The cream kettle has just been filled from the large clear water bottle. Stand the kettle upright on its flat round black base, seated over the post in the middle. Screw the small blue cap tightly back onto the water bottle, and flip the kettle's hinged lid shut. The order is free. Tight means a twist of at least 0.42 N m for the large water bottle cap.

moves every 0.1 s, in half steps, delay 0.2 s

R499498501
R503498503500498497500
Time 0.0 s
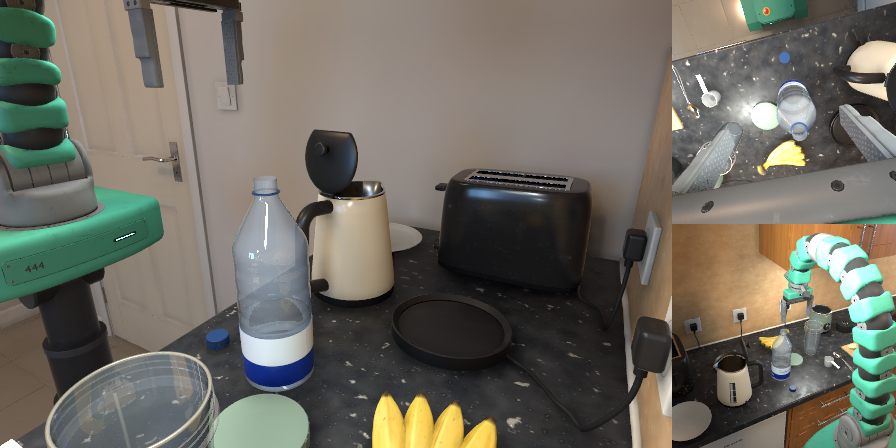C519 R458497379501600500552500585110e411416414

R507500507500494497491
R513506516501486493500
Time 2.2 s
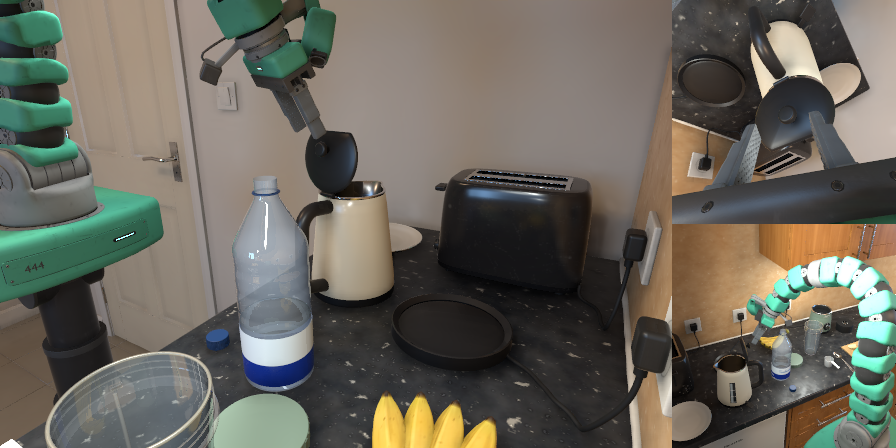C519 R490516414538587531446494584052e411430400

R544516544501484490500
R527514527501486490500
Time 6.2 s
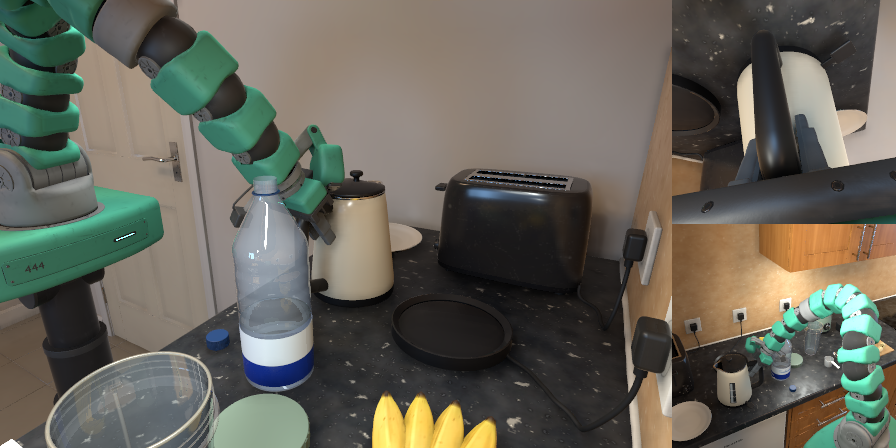C519 R493561417540582541429500570024e424465382

hold
R499488501
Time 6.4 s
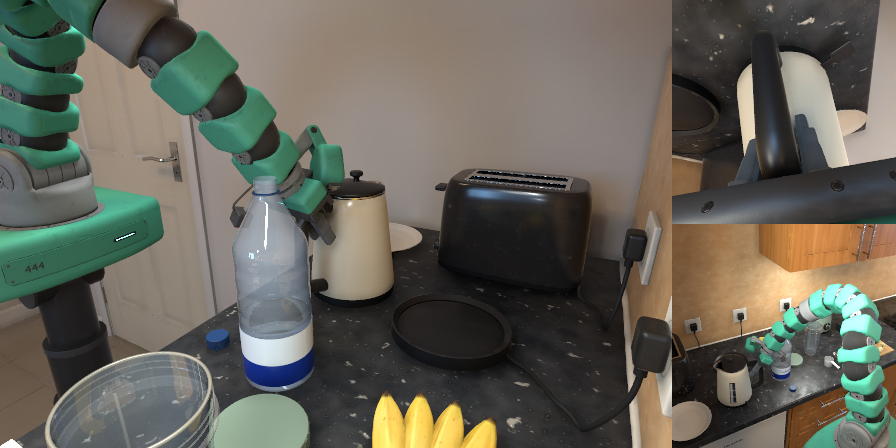C519 R493561417540582541429500570024e424465382

R500478503501500499500
R500460503504502496500
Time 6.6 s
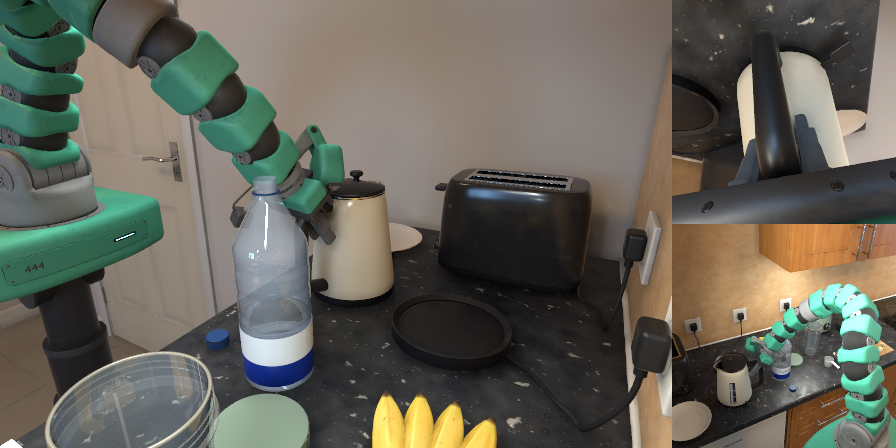C519 R493561417540582541429500570024e424465382

R504446501507508490500
R511446494507516490500
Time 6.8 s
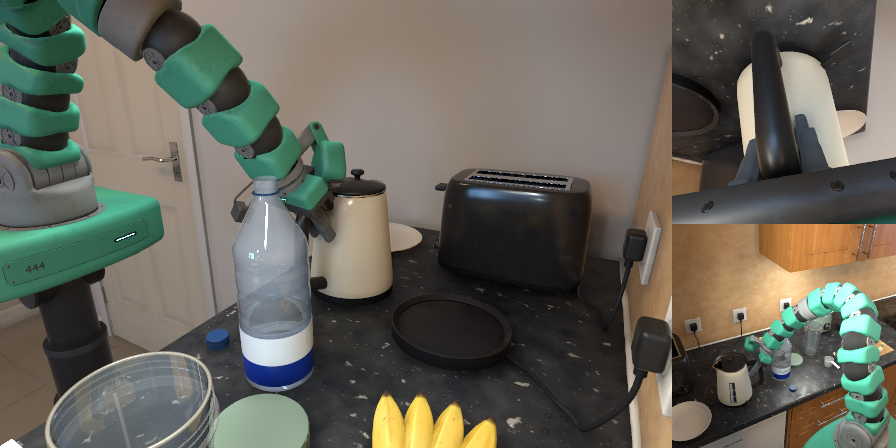C519 R493560417538583540428499570024e425463384

R518448484507520493500
R530458476506526494500
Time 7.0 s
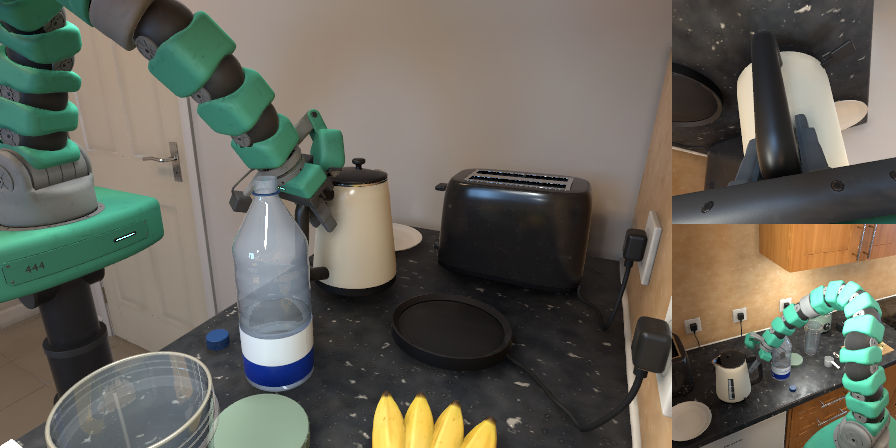C519 R493555418542582540430500572024e422461384

R534470475504532493500
R534478477504532496500
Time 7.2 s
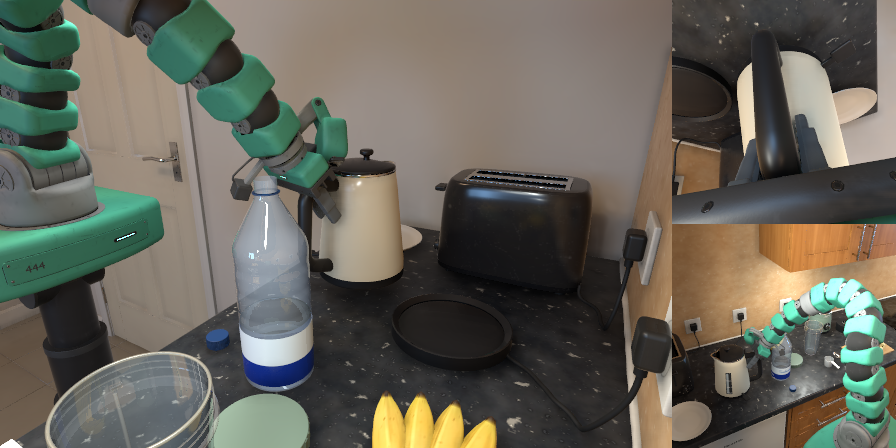C519 R496550415546581536438500579024e422457386

R537478472504532496500
R543482469503534492500
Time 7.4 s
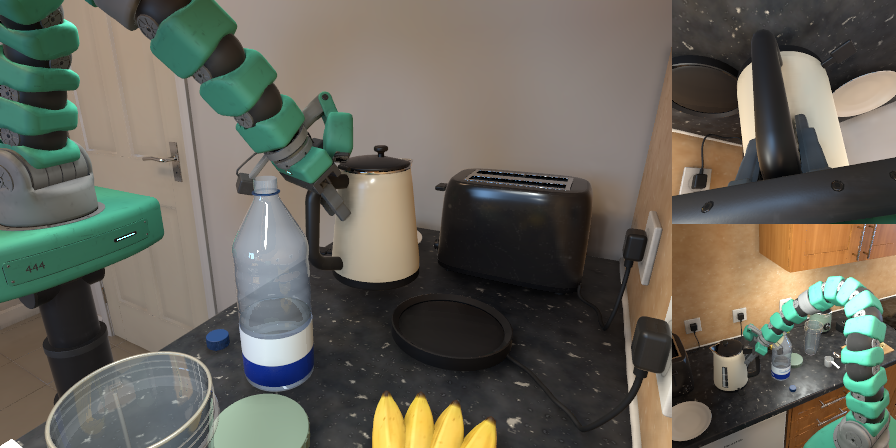C519 R500549413551581529450500587024e423455388

R537484469504534493500
R538484465504532496500
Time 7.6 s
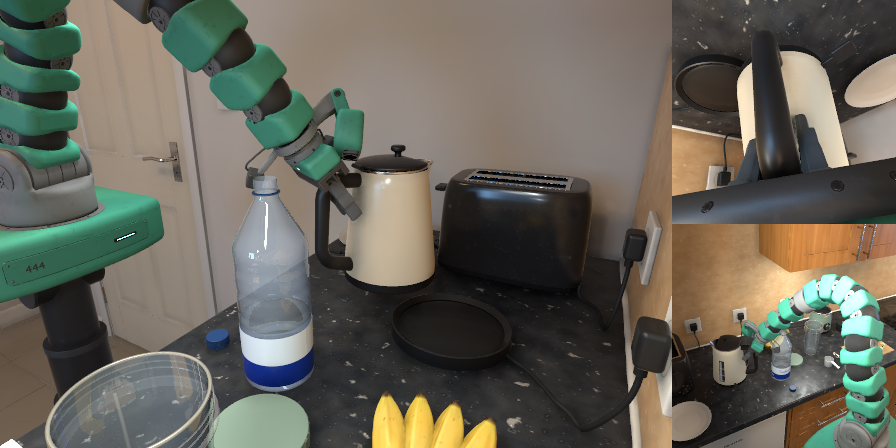C519 R504548410553581523459501591024e426452392

R544488459501534490500
R538494456503534492500
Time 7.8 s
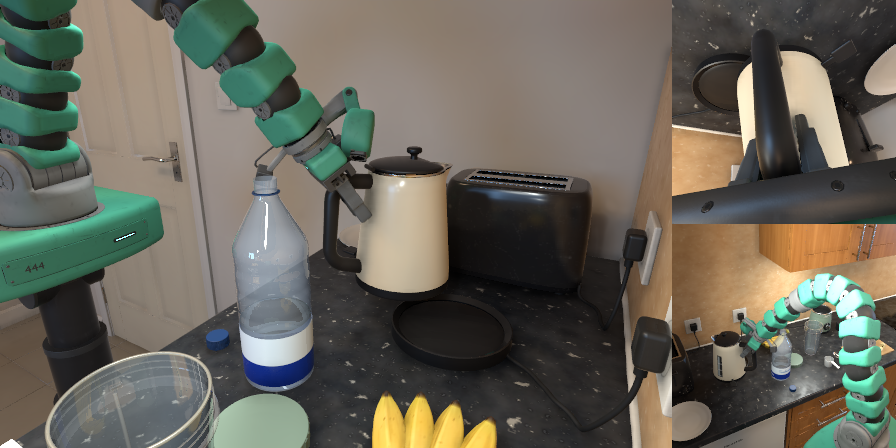C519 R509547407555582516472500596024e430451396

R540498458503530494500
R540502455500524489500
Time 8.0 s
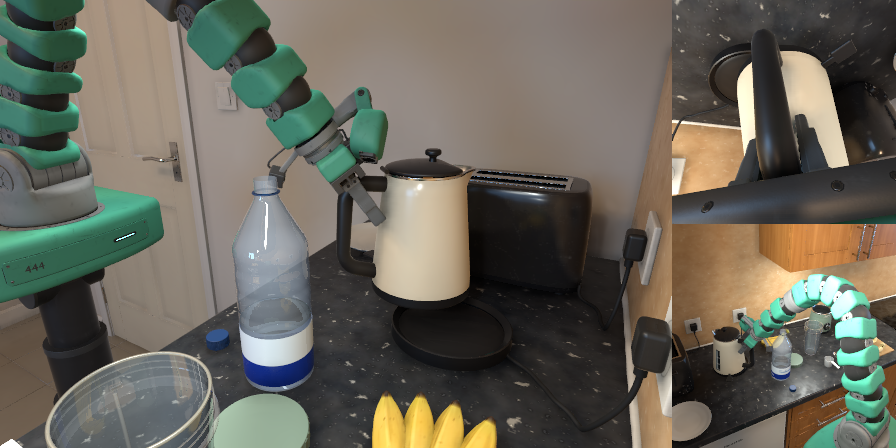C519 R515547401558581506489500599024e434451400

R530504459500516489500
R516506473500508494500
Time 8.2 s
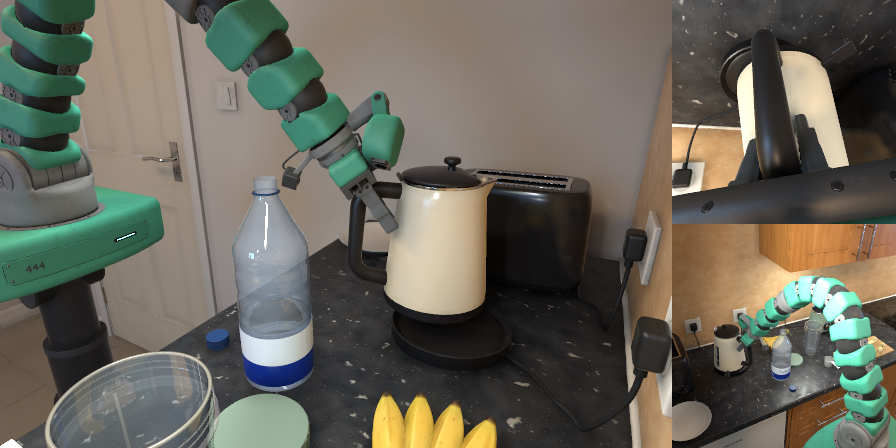C519 R520549396558582500500500600024e440451404

R507504484
R504492487
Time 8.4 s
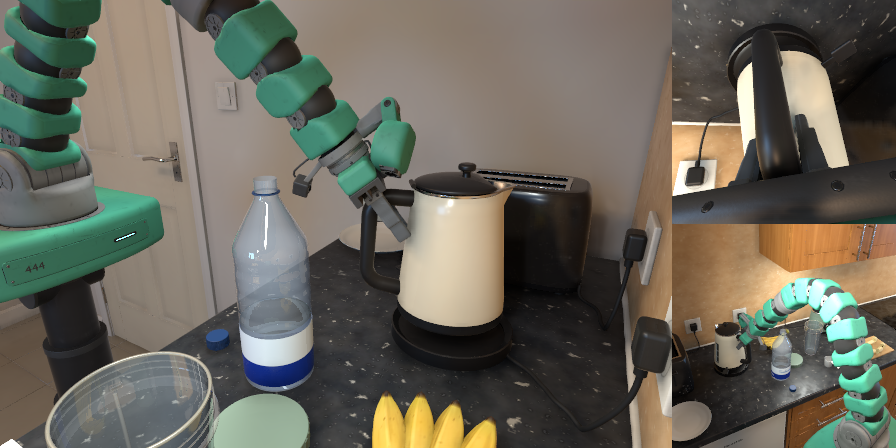C519 R523551393558582498505499600024e443454403

hold
R496486501
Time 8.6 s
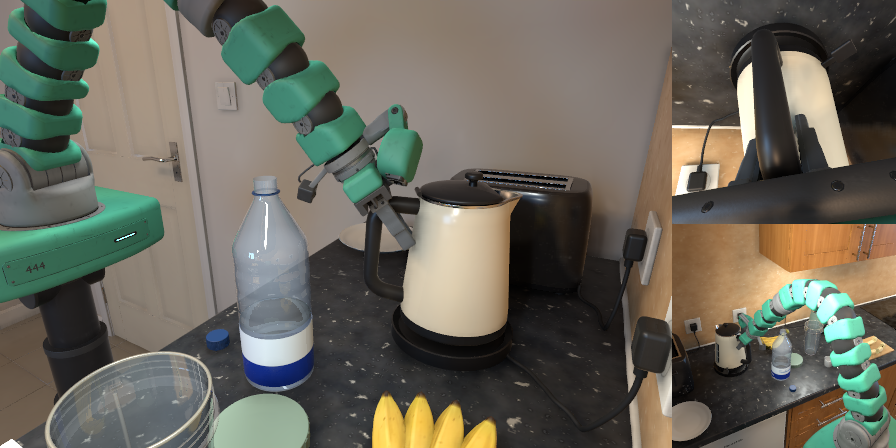C519 R525553391559581496507501600024e445456403

hold
hold
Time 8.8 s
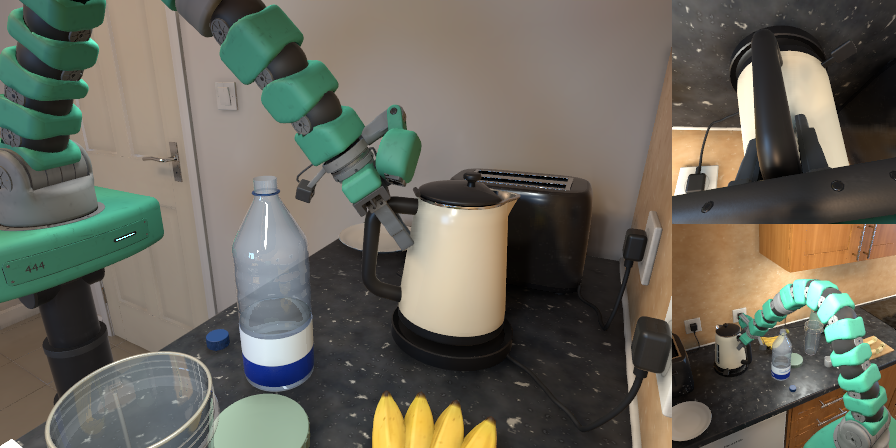C519 R524553391557582498505499600024e445456402

hold
R499488499
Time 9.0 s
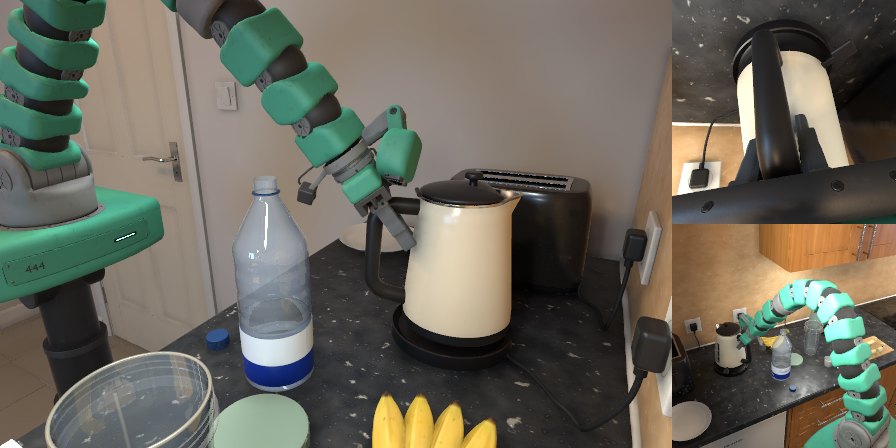C519 R524553391559581496507501600024e445456403

R499490499499502493500
R493496504503498500500
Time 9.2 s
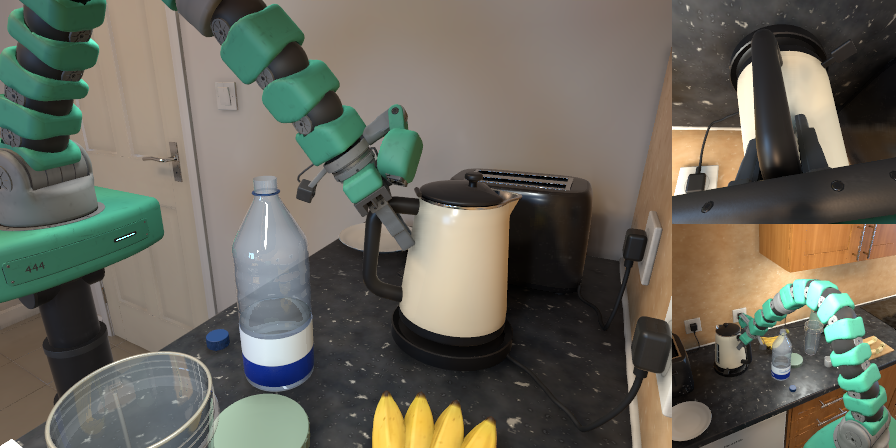C519 R524553391558581497506500600024e445456402

R499500499500502497500
R497504500
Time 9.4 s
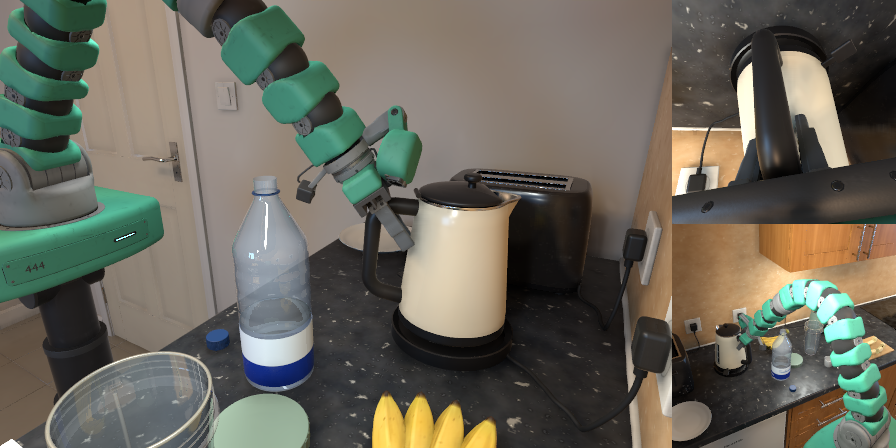C519 R524553392555583499505498600024e445456402

R493504504
R497498497
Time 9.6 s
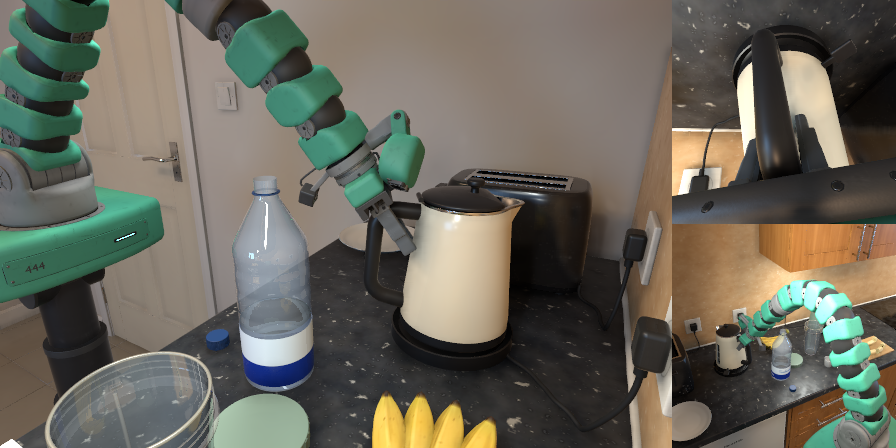C519 R524555391556583496507500600024e447457403

R497498503
hold
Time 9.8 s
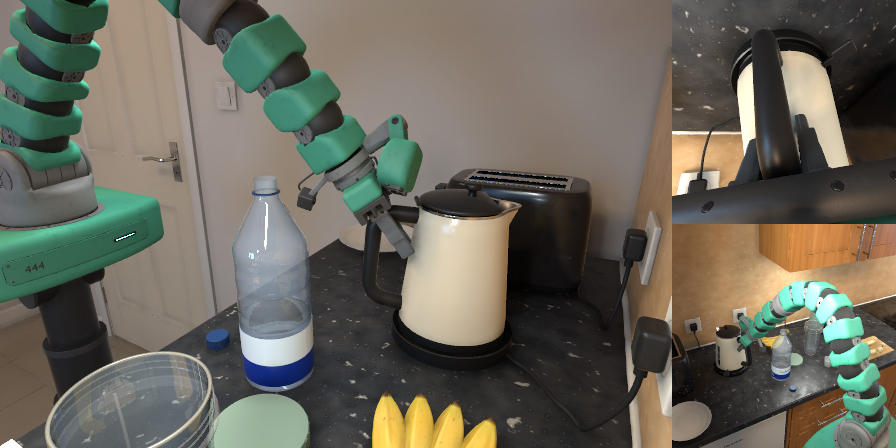C519 R524556390558582496507500600024e446458402

R496494501
hold
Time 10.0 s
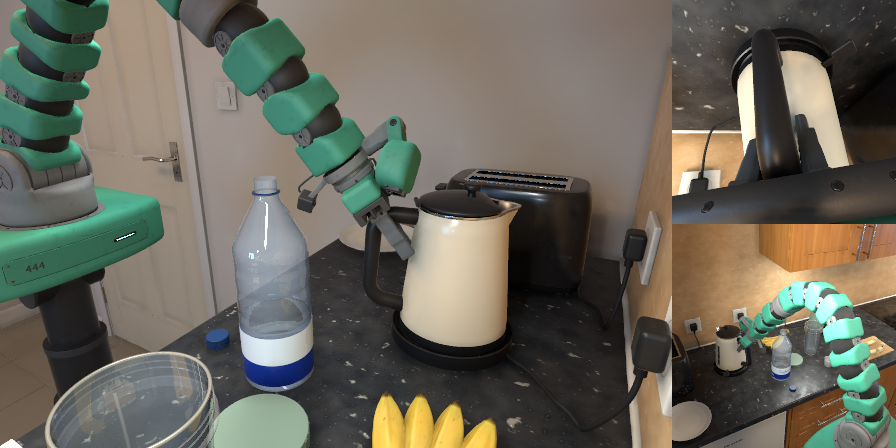C519 R524556391558581496507500600024e446458402

hold
R499500501501498501526
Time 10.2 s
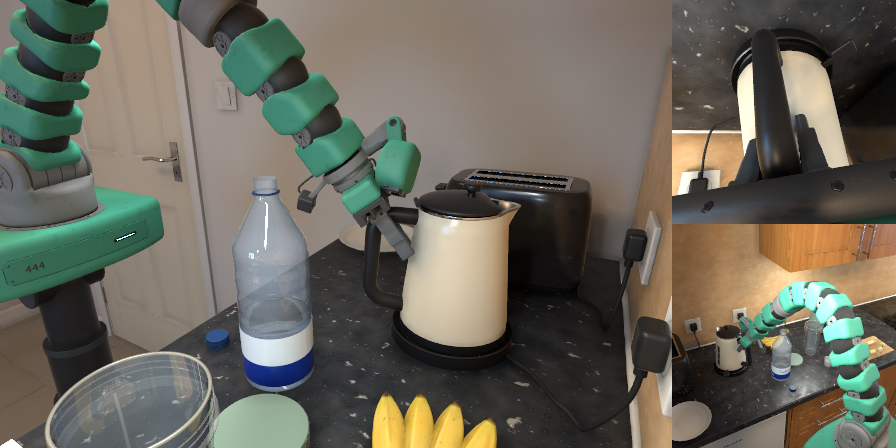C519 R524556391558581496507500600024e446458402

hold
R499500501
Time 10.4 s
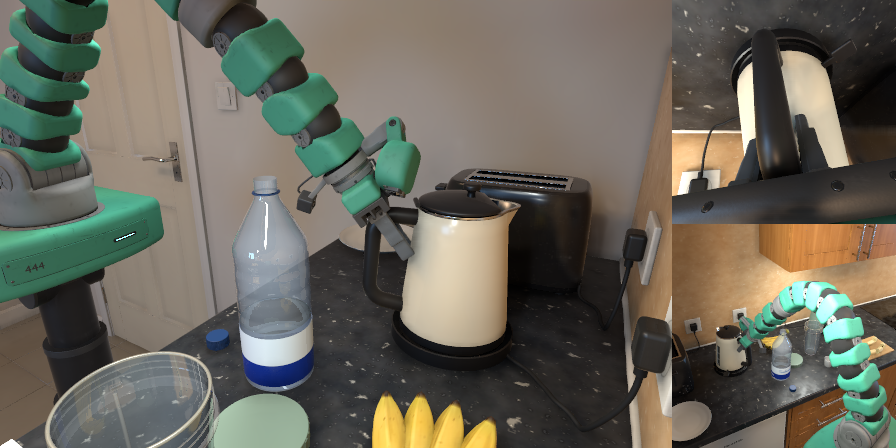C519 R524556391558581496507500600024e446459401

R500500503500500500500
R499498501
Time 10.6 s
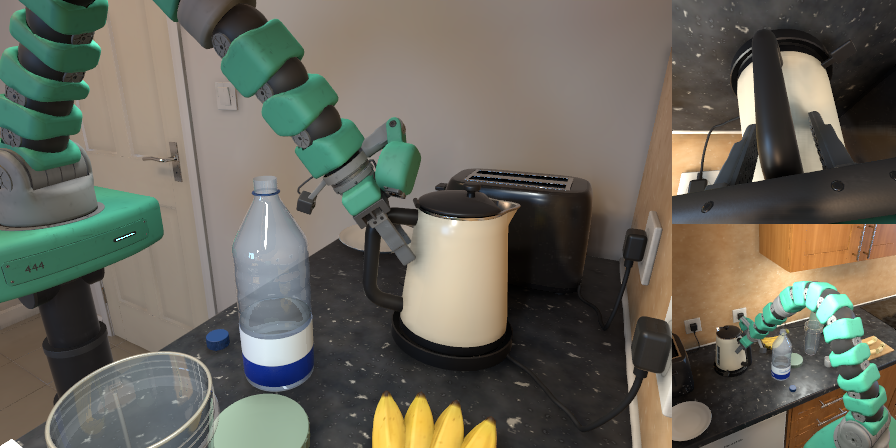C519 R524557391558581497506499600050e446459401

R493490501
R484478501
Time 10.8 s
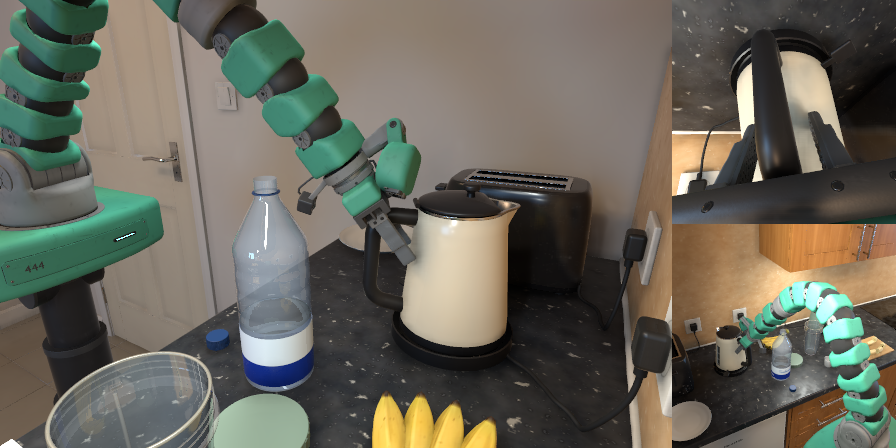C519 R524557391558581497506499600050e446459401

R472454503
R462434504
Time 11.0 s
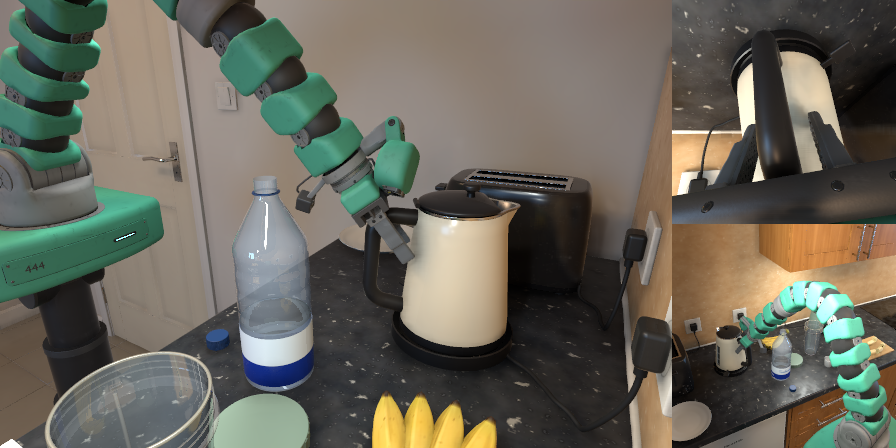C519 R523556391558581497506499600050e446458401

R455436508500494503500
R455448514499486504500
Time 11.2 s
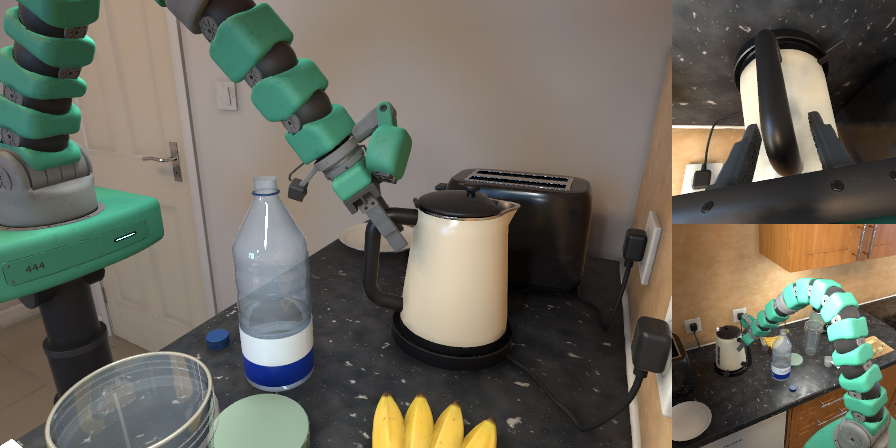C519 R520549391559581496506500600050e442455402

R456462518494480506500
R458476523493476507500
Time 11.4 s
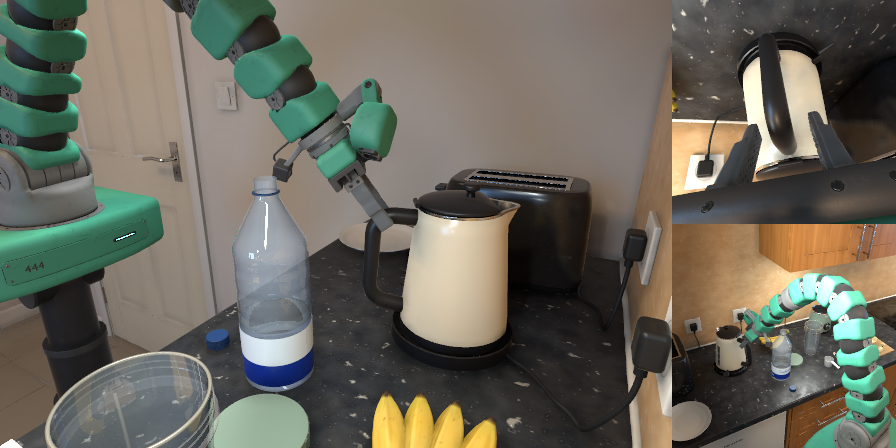C519 R515543393558581498503500600050e436449403

R460484525493472510500
R460492525493468510500
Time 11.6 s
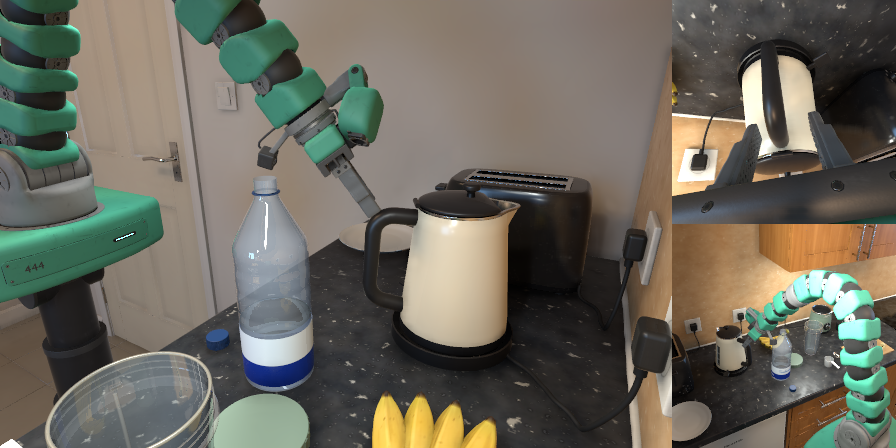C519 R510540395557582500495503600050e431445403

R462498530491466508500
R462500530490466510500e487490507
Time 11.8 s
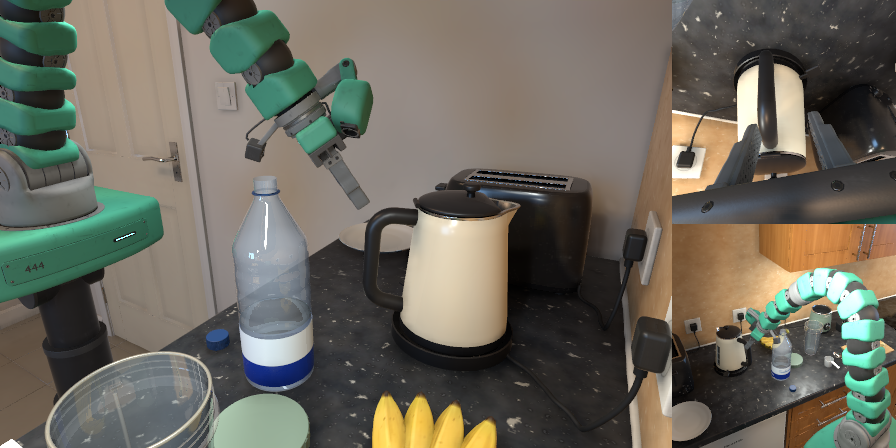C519 R506538397554584503484506598050e428442403

R460500528490466510500e490488510
R460500528490466510500e487490504
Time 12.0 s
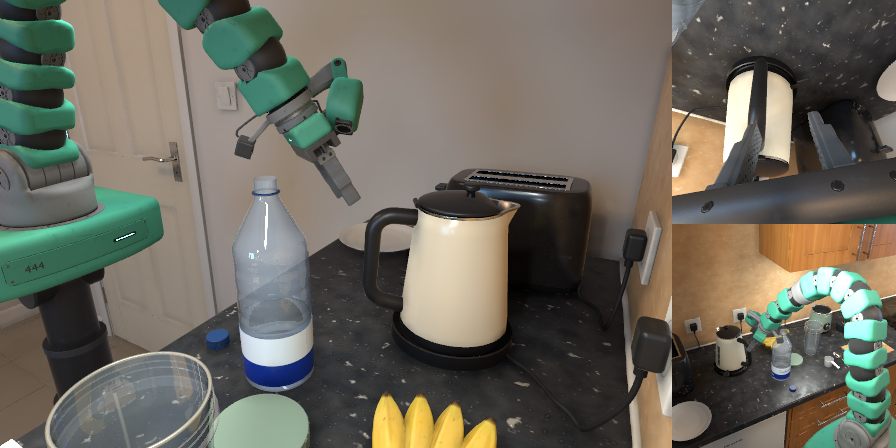C519 R502538401551586507471509595050e425441403

R459500524491466511500e486492500
R459500521491466511500
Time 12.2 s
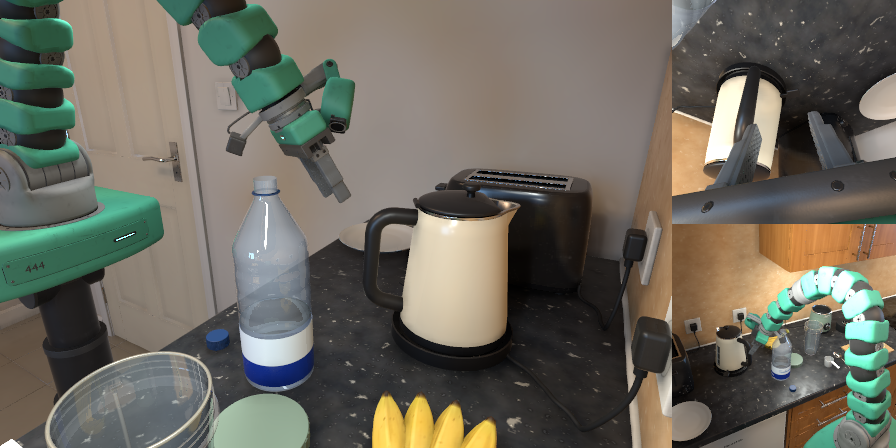C519 R499538403548587509462512592050e424440404

R456500515491466508500
R456498513491466508500
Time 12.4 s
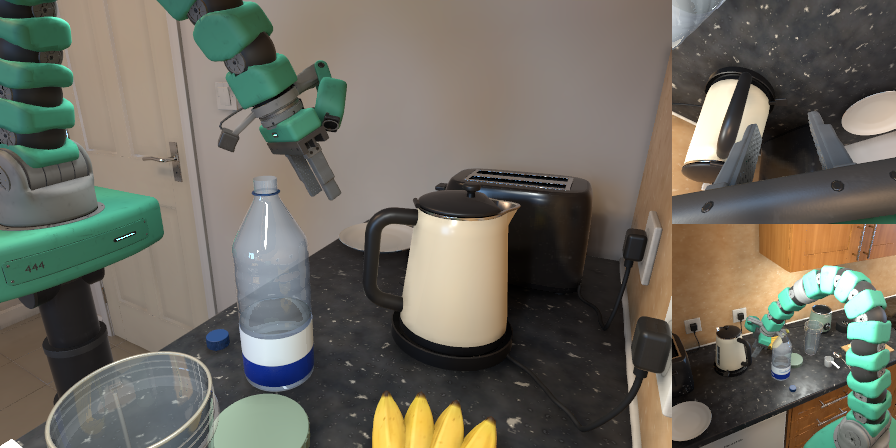C519 R493539406542590512447514584050e422439404

R453498507490466510500
R455500503490466510503
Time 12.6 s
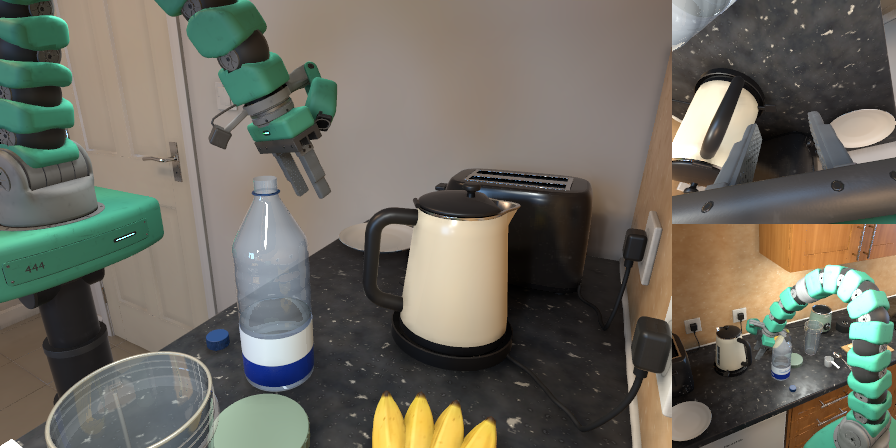C519 R489539407539591513439515578050e420438404

R452498497490466510500
R449496491490466510500
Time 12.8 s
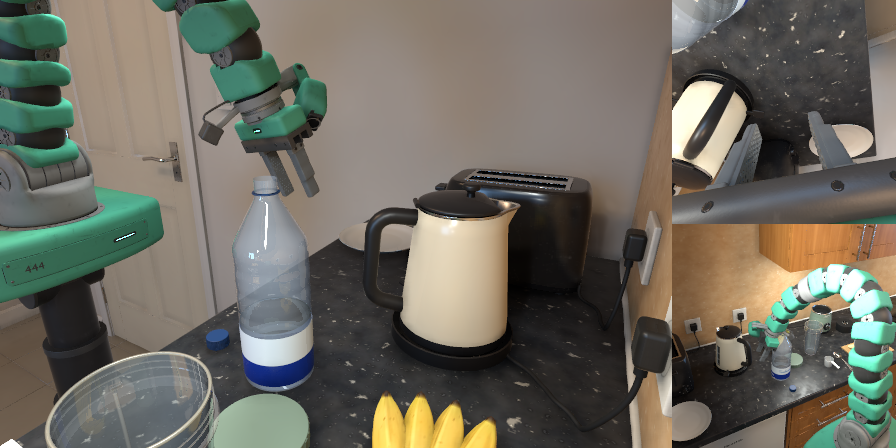C519 R483539408533593514427516566050e418437404

R448496487490468510500
R448496481490468510500
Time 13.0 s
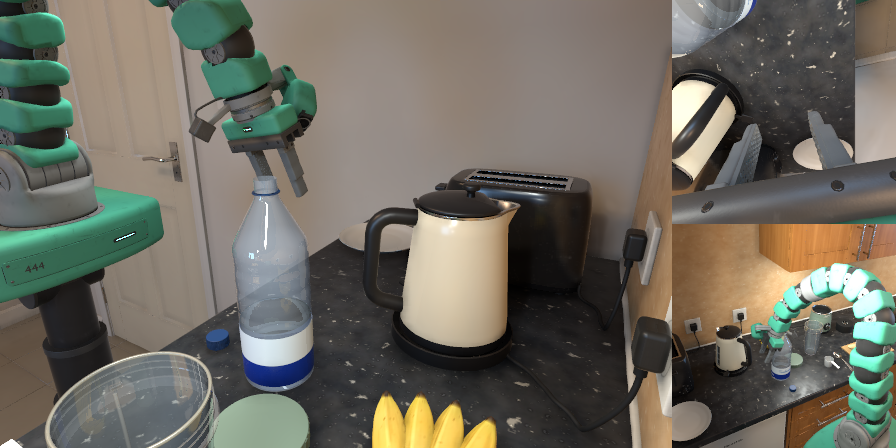C519 R479539408529595514420516558050e416436403

R443498477491466511500
R441498472491466511503
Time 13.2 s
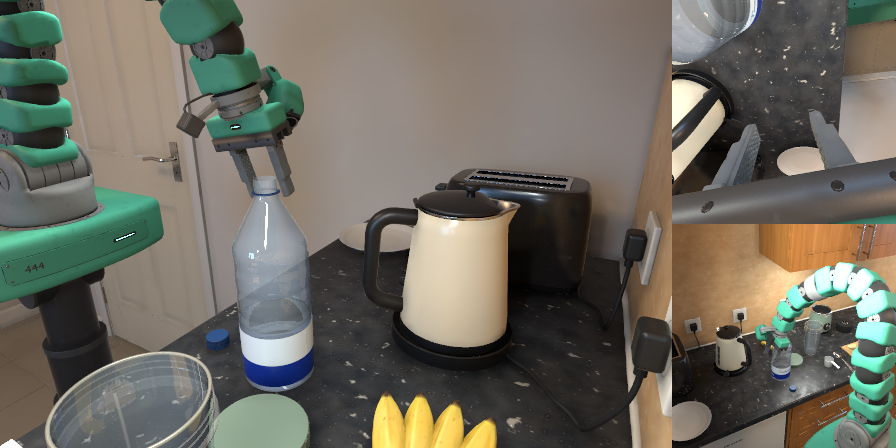C519 R472538406524596513412516544053e413435402

R444500466490466510500
R445504467490468510500
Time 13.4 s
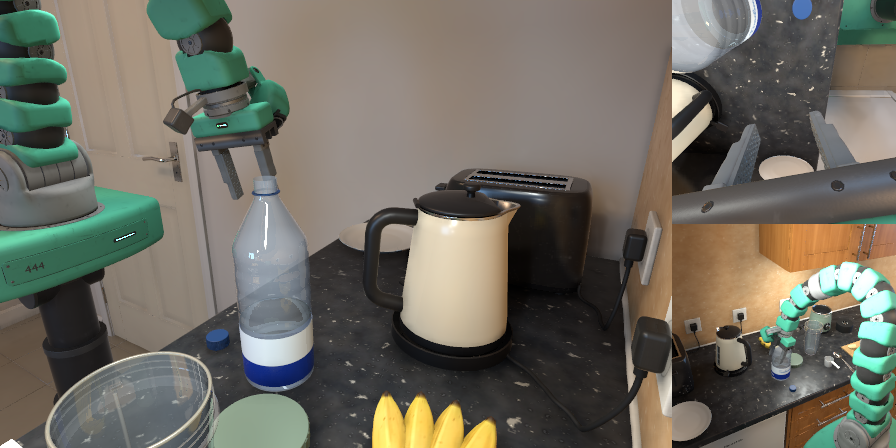C519 R466538403518598512406514532056e410434400

R449510469490470510500
R453518470491470508500
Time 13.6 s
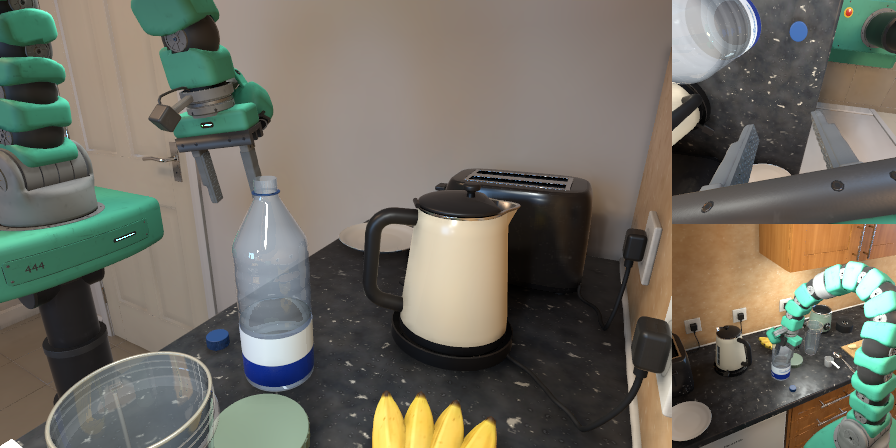C519 R461538400515598511403512522056e406434398

R462526473491472508500
R469534474491476508503
